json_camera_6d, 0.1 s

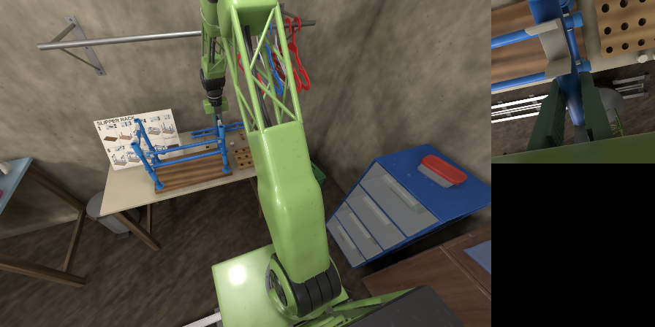R -141 -203 966, -1 66 75, 95 -24 22, 19. Base. Camera 890, 0 -66 -75
{"arm": {"position": [-0.141, -0.203, 0.966], "rotation": [-0.322, -0.714, 0.622, 0.947, -0.239, 0.216], "gripper": 0.019}, "base": [0.000, 0.000, 0.000]}

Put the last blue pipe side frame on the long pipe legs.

{"arm": {"position": [-0.141, -0.203, 0.966], "rotation": [-0.322, -0.708, 0.628, 0.947, -0.237, 0.218], "gripper": 0.038}, "base": [0.000, 0.000, 0.000]}
